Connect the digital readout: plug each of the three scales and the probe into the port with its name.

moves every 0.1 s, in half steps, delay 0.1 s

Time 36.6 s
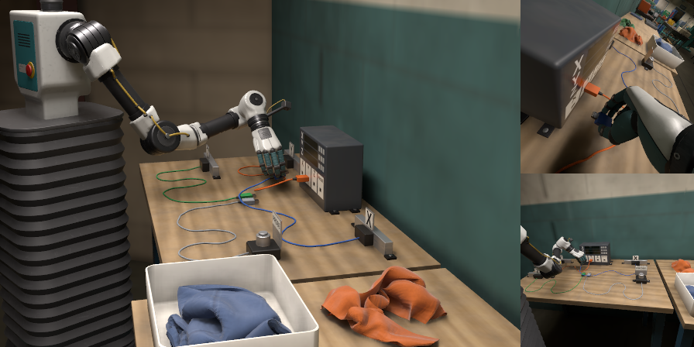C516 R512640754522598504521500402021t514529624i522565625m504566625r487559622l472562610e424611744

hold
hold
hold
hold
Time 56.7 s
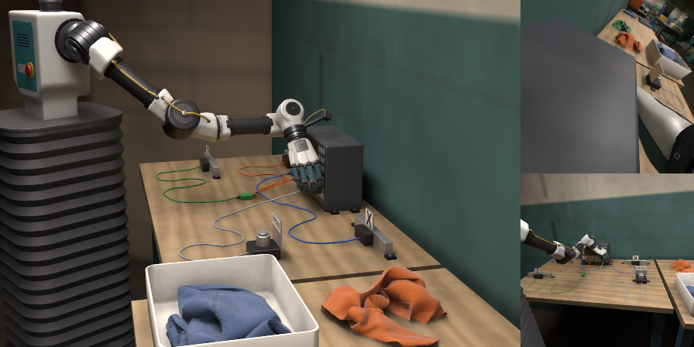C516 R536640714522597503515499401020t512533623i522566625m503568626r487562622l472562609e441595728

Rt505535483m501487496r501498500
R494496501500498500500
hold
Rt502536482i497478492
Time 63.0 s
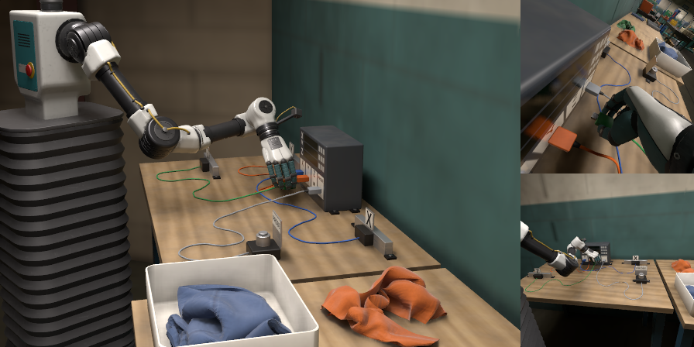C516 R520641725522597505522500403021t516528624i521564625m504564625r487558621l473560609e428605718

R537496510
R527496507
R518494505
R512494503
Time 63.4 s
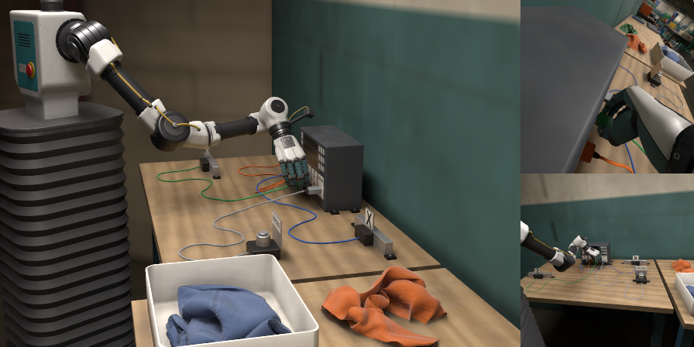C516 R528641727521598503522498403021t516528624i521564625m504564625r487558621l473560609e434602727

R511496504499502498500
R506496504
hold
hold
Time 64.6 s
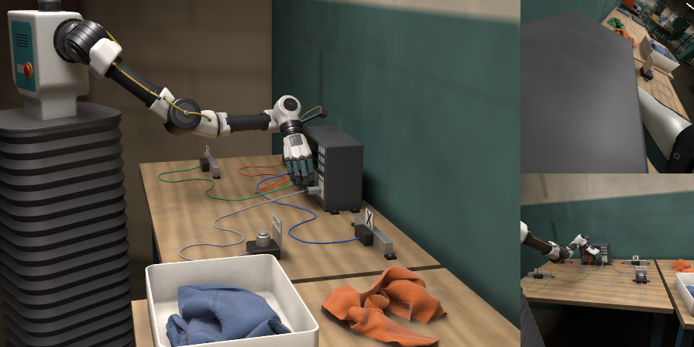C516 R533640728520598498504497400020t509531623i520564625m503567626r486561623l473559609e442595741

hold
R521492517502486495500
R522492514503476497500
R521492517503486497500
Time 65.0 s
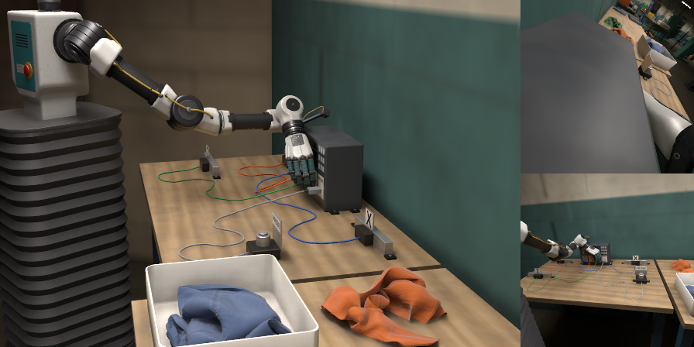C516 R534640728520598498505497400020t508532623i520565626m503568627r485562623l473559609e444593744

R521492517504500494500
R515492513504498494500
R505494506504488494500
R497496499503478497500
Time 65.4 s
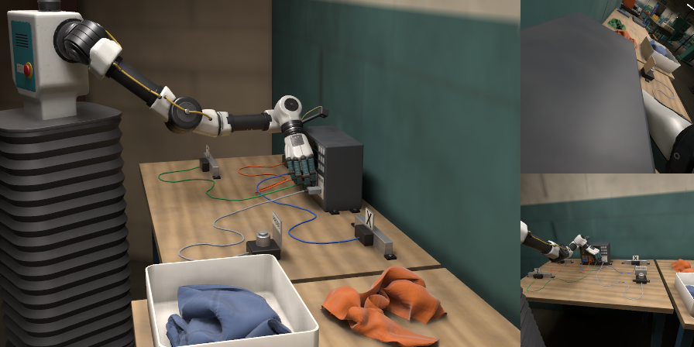C516 R534640728521598499508497400020t509532623i520565626m503568627r486562623l473559609e443594742

R490498493503474497500
R491498495
R495496498502492499500t505535483r501496499
Rt504536483r501499499
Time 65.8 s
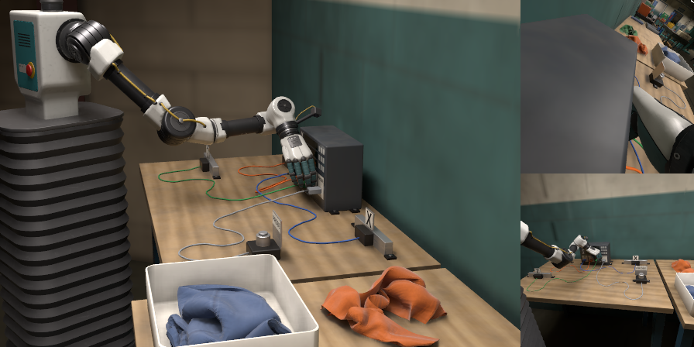C516 R533640728522597503521498402020t514530624i521565626m504565626r487557622l473559609e438600733

Rt502529488i499481494m500489496
Rt501526490i500483494m500490496
Rt500514496i500491498m500495498r500499500
Rt500501500i500499500m501500500
R495490498499498498500t500498500i499502500m500502500r500502500l500502500
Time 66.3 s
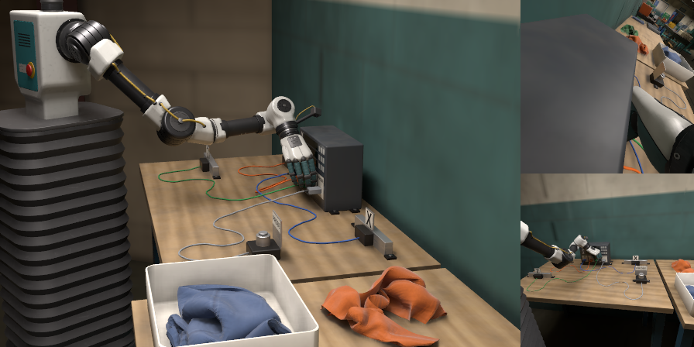C516 R533640728522598503522498402021t514529624i521565626m504565626r488557621l473559609e437600732

R488480497499492494500t500497500i500504500m500504500r500505500l500505500
R478468499500488491500t500492499i500510499m500509499r500511500l498515500
R467456499502486490500t500492499i500507499m500507499r500514500l499514500
R450450505502488490500t500495500i500503500m500503499l500509500
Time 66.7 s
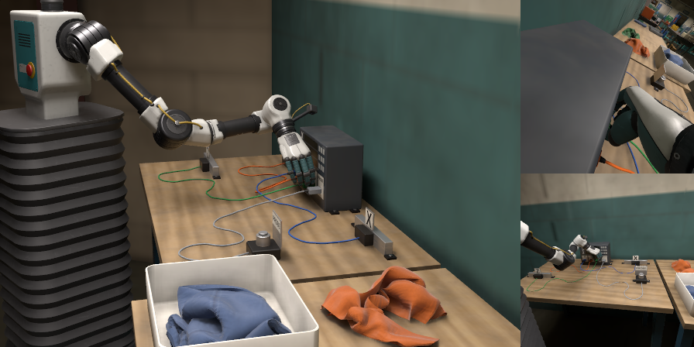C516 R531637727525597504526497403031t514524624i521570626m504570626r487563622l472566609e434602727

R432448509502488490500t500499501l501503500
R425456509500486491500
R432466504500486491500t501501500
R450480501501490493500
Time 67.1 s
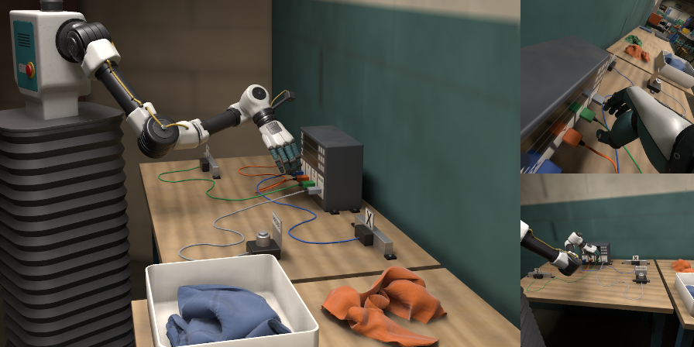C516 R519628728531595508535496406039t514519624i521573626m504573625r487573622l472575609e426602709

R469488499502492495500
R483492501
hold
hold
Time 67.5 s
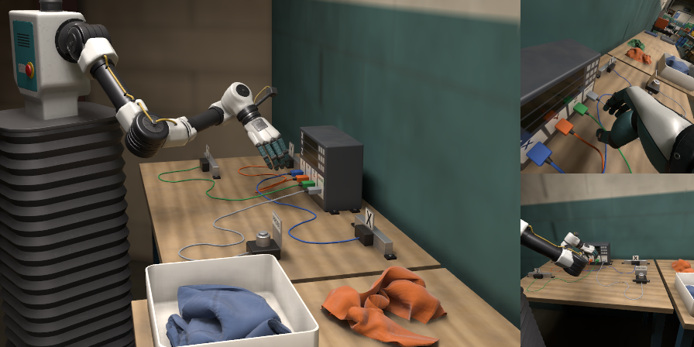C516 R512625728535593510540495408038t515520624i521573626m504573625r487573622l472575609e422598697

hold
hold
hold
hold
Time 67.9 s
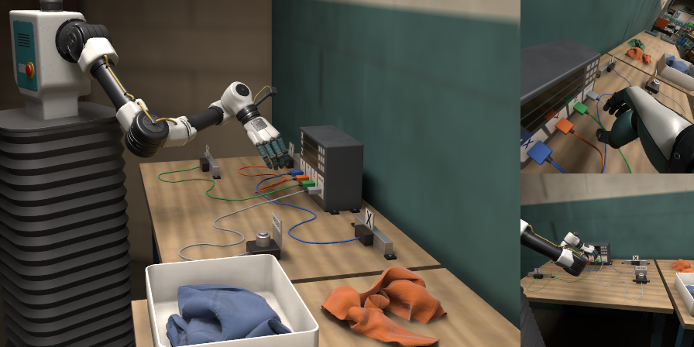C516 R512625728535593510540495408038t515520624i521573626m504573625r487573622l472575609e422598697

hold
hold
hold
hold
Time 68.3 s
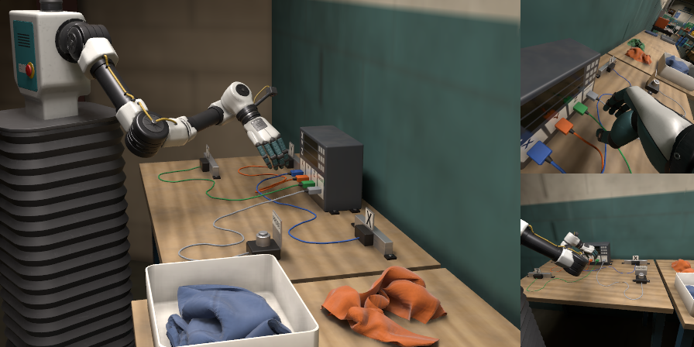C516 R512625728535593510540495408038t515520624i521573626m504573625r487573622l472575609e422598697

hold
hold
hold
hold
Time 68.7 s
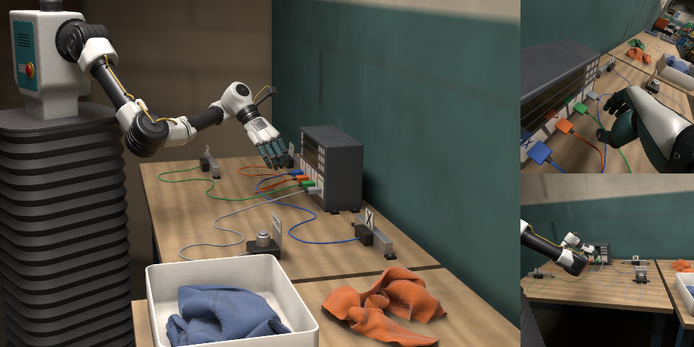C516 R512625728535593510540495408038t515520624i521573626m504573625r487573622l472575609e422598697

done
